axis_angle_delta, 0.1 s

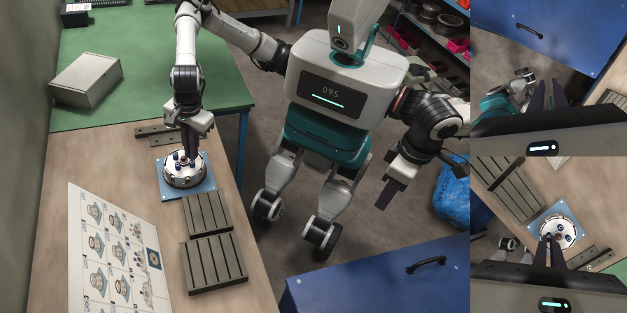R 483 -262 126, 0 0 -100, 4 -100 0, 9. L 400 249 206, 0 0 -100, 99 -17 0, 20. Base. Camera 989 171 855, -58 -33 -74, -54 84 5

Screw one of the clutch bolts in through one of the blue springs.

right position: 0.0 0.0 -0.2; gripper: 0.0
